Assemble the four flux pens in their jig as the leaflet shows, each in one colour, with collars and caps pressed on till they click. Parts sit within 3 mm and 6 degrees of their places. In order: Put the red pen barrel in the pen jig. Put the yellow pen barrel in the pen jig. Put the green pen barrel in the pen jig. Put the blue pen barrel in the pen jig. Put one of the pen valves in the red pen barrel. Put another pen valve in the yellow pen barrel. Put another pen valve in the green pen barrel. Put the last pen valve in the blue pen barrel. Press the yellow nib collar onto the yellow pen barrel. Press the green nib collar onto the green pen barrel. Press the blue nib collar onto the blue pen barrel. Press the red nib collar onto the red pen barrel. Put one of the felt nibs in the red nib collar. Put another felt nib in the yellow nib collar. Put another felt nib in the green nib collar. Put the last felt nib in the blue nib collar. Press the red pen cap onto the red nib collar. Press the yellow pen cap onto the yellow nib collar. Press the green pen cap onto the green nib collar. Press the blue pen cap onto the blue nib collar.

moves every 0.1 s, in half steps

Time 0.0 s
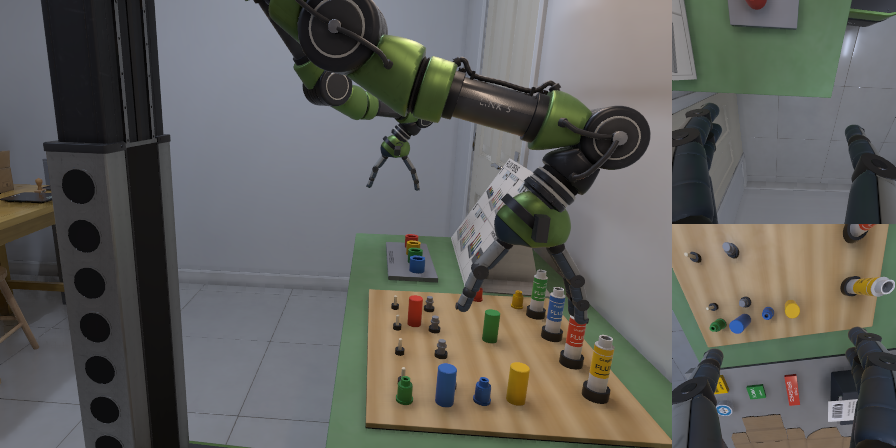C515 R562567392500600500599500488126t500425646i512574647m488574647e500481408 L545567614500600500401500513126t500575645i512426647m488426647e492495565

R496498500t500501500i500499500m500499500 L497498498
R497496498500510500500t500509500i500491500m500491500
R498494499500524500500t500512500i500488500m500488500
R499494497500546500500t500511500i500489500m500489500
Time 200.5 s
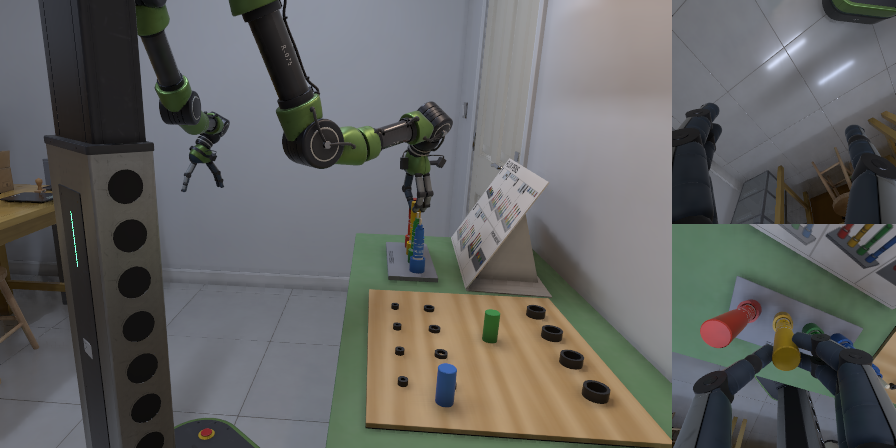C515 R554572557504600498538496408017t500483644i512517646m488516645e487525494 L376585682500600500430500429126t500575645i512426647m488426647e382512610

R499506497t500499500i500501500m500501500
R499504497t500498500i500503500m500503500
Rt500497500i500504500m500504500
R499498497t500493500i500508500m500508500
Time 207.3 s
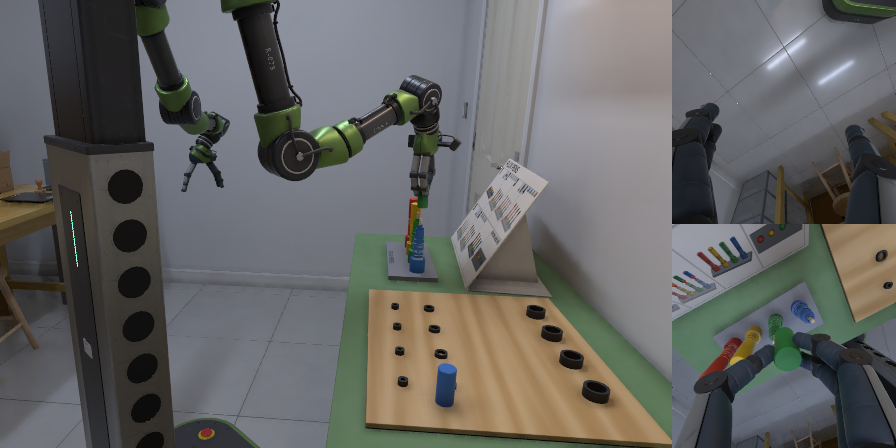C515 R554556538500600495451495413016t500484644i512517646m488517646e475529484 L376585682500600500429500429126t500575645i512426647m488426647e382512610

R490518541
R495514516
Rt500519492i500481492m500480492
hold
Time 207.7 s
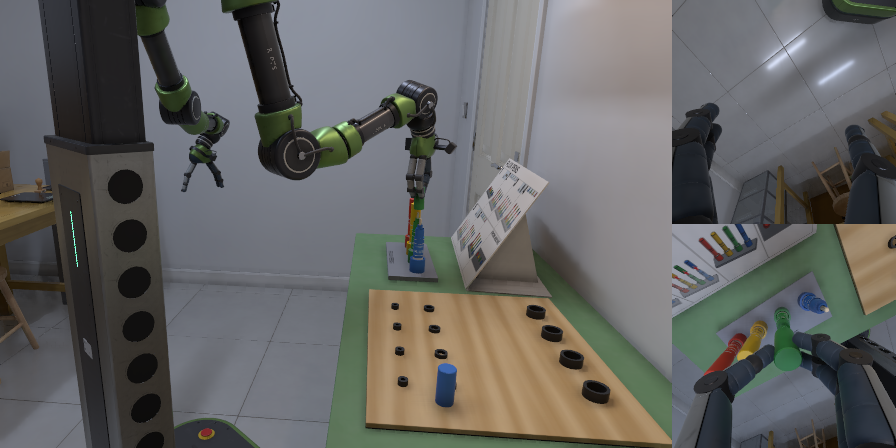C515 R553559541499600496450496414016t500484644i512517646m488517646e475529486 L376585682500600500430500429126t500575645i512426647m488426647e382512610

hold
hold
R501510498501500503500
R502522497501500505500
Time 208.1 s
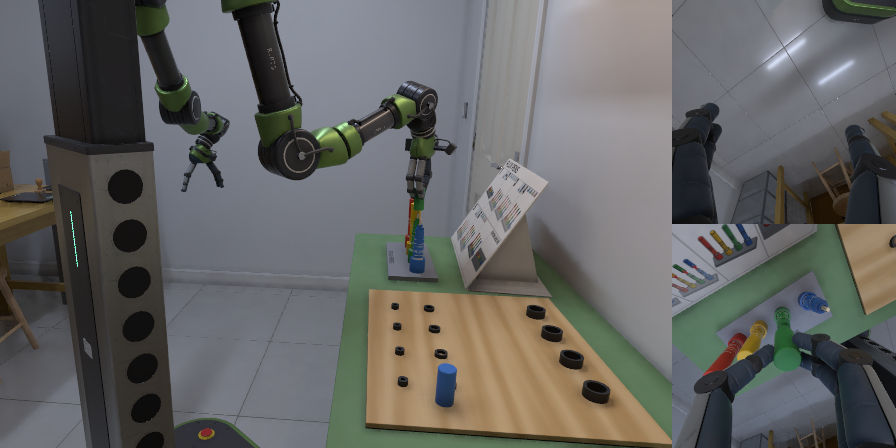C515 R553559542498600496450496414016t500484644i512517646m488517646e475529486 L376585682500600500430500429126t500575645i512426647m488426647e382512610

R502534497
R502542497
R499542497
R499538497
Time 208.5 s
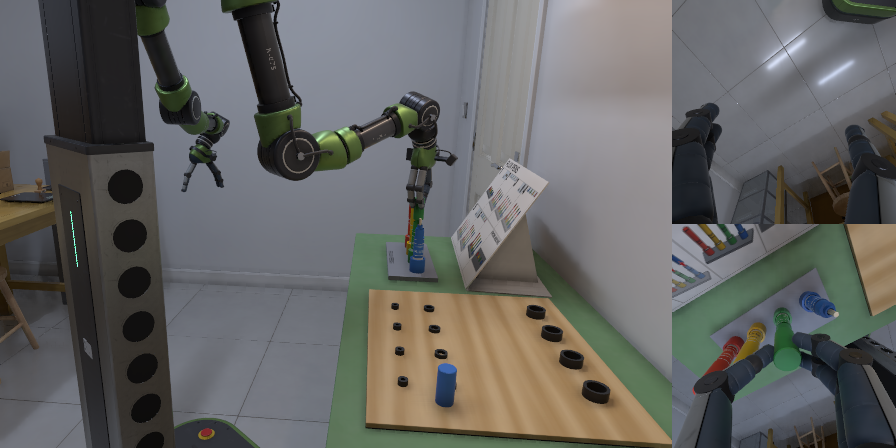C515 R554566541496600496450495414016t500484644i512517646m488517646e475529485 L376585682500600500430500429126t500575645i512426647m488426647e382512610

R498534499
R498530499
R499528497
R499526497
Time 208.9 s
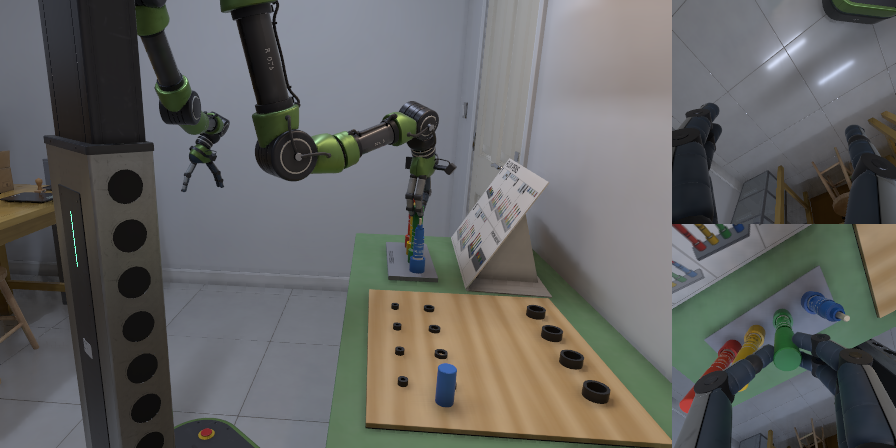C515 R553571541496600496450495414016t500484644i512517646m488517646e474530484 L376585682500600500430500429126t500575645i512426647m488426647e382512610

R499524497
R499520497
R499516497
R499512497
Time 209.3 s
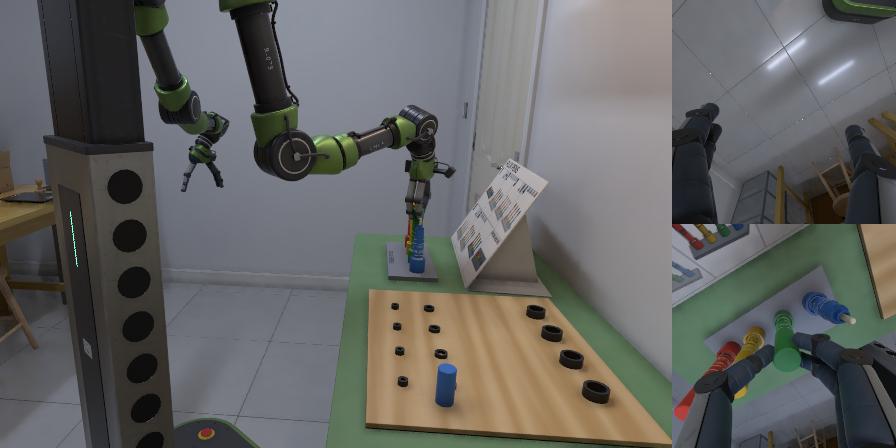C515 R553573542497600496450495414016t500484644i512517646m488517646e473530484 L376585682500600500430500429126t500575645i512426647m488426647e382512610

R499500497
R500490496
R500490496
R500490496
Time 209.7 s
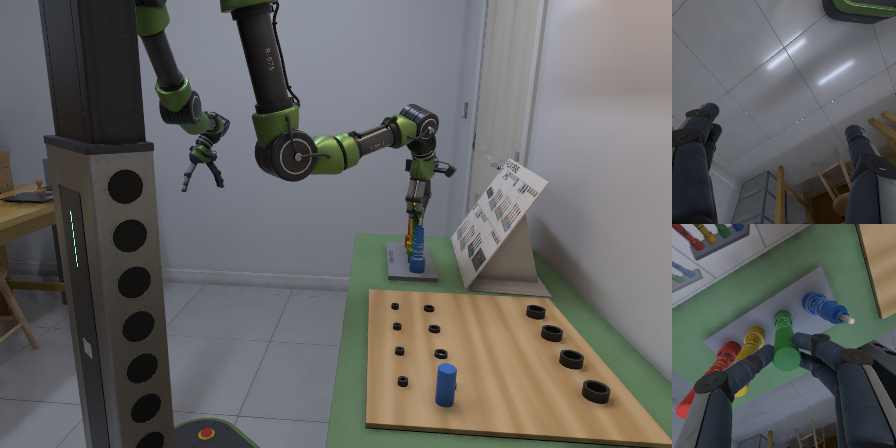C515 R554572542496600496450495414016t500483644i512516646m488517646e473530484 L376585682500600500429500429126t500575645i512426647m488426647e382512610

hold
hold
hold
hold
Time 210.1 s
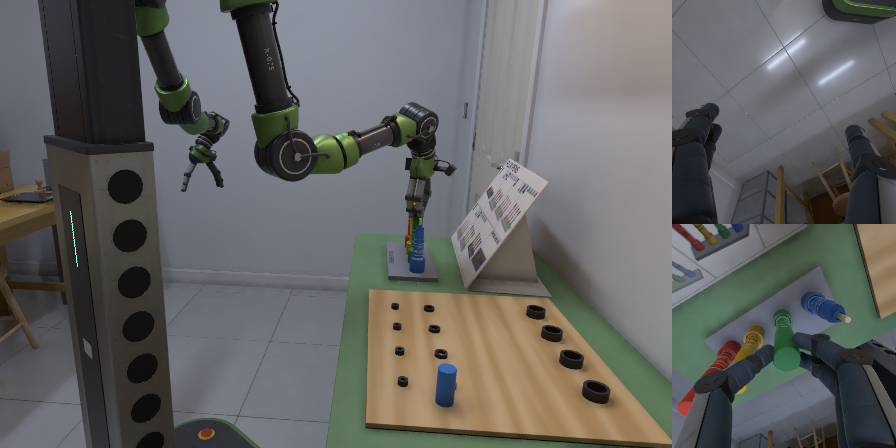C515 R553571541497600496450495414016t500483644i512516646m488517646e473530484 L376585682500600500430500429126t500575645i512426647m488426647e382512610

hold
R501502498t500510497i500491497m500490497
R499506497t500501500i500499500m500499500
Rt500499500i500501500m500501500
Rt500498500i500503500m500503500
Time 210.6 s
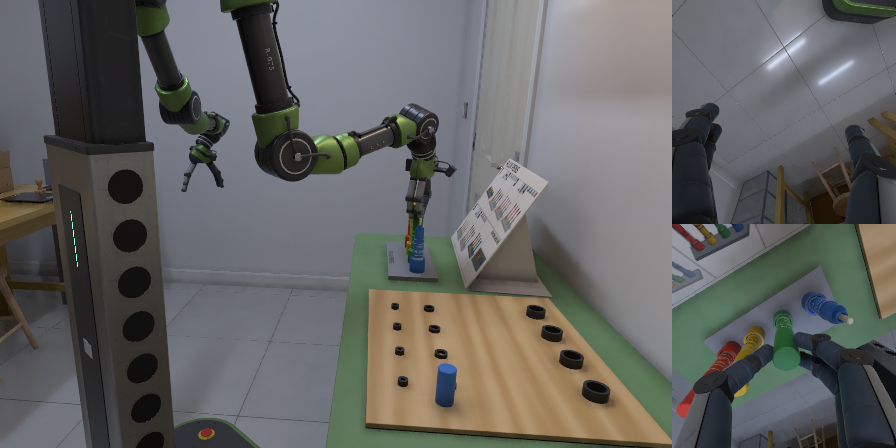C515 R553572541497600496450495414020t500482645i512518647m488518647e473530484 L376585682500600500430500429126t500575645i512426647m488426647e382512610

Rt500497499i500503499m500504499
Rt500493500i500507500m500508500
R498492499t500492500i500507500m500507500
R499478497
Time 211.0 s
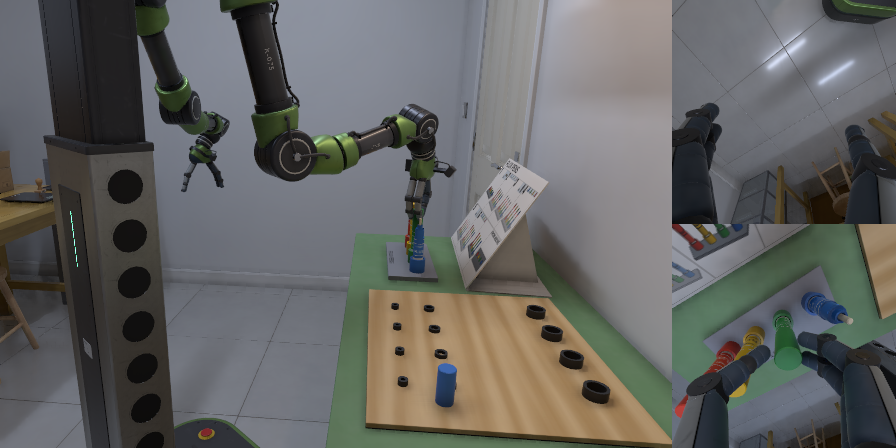C515 R553572541497600496450495414032t500476645i512524646m488525646e473530484 L376585682500600500430500429126t500575645i512426647m488426647e382512610

R500446488m500502500
R499422474
R495424437
R491446397500502500500
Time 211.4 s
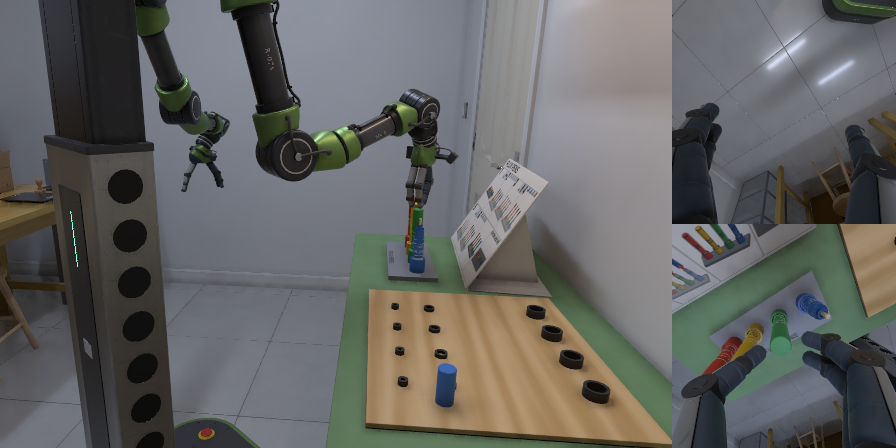C515 R553562538497600497450495414037t500472645i512527646m488527647e474530484 L376585682500600500430500429126t500575645i512426647m488426647e382512610

R487476367
R485500355500504500500
R485516352
R486524353500502500500
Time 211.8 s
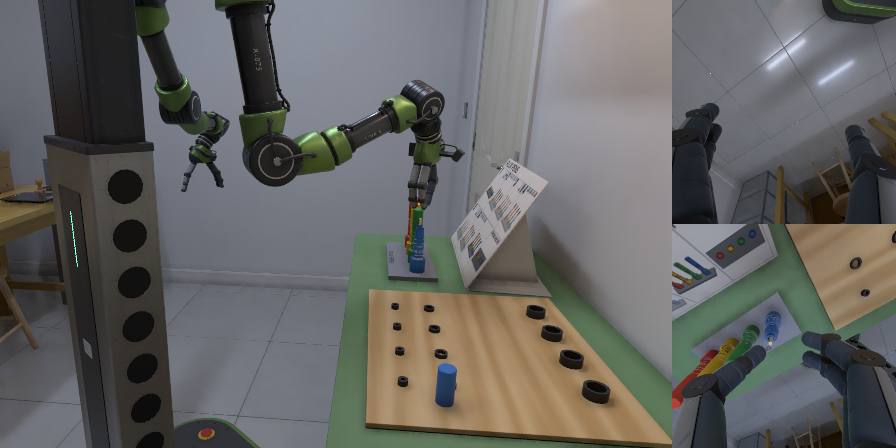C515 R551560516497600497448496414037t500472645i512527646m488527647e466531477 L376585682500600500430500429126t500575645i512426647m488426647e382512610

R486528353500502500500
R486530353
R485530352500502500500
R485530352501502498500
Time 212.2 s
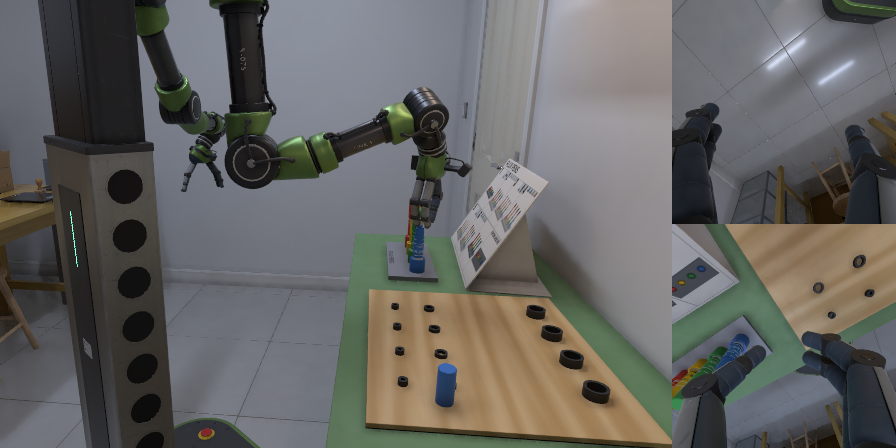C515 R549565492497600498448497415037t500472645i512527646m488527647e459532474 L376585682500600500430500429126t500575645i512426647m488426647e382512610

R485528352501504498500
R485530352
R485530352
R487530351498502499500
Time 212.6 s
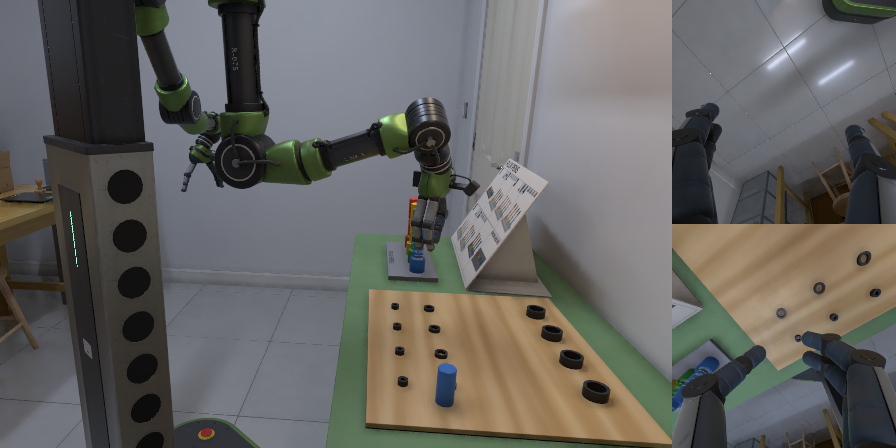C515 R547570469498600499446498416037t500472645i512527646m488527647e457532474 L376585682500600500430500429126t500575645i512426647m488426647e382512610

R487530351498502499500
R485528352
R486528350500504500500
R486528350
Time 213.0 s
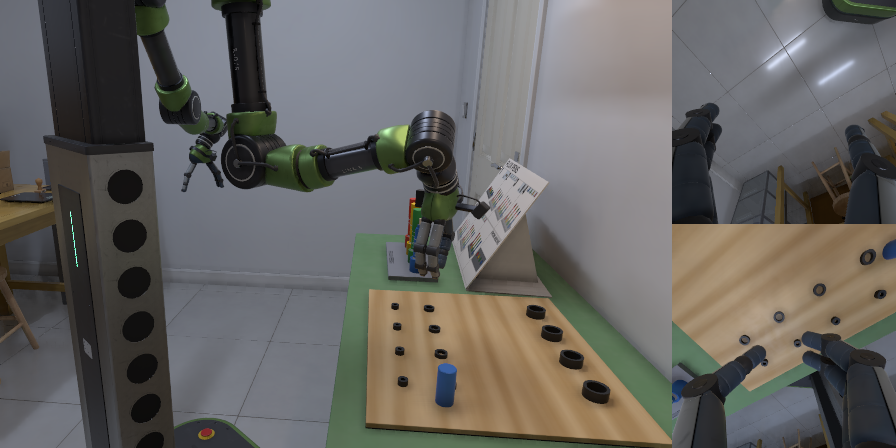C515 R545574445499600500445499416037t500472645i512527646m488527647e461532472 L376585682500600500430500429126t500575645i512426647m488426647e382512610

R487528351
R485528352498502499500
R485530352498502499500
R486530353
